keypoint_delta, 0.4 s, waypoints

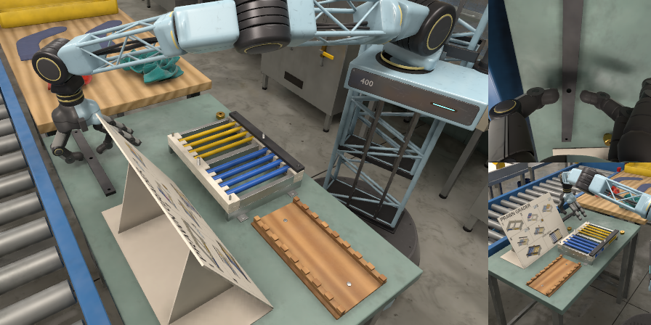R -392 634 779, 3 100 3, 82 -4 57, 35, tips 0 -30 158, 30 125 157, 0 28 160, -30 125 157. Base. Camera 1415, 3 63 77, 100 -5 0

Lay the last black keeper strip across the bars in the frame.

R500510501496499498504499503t500500500i500500500m500500500r500500500 B500500500
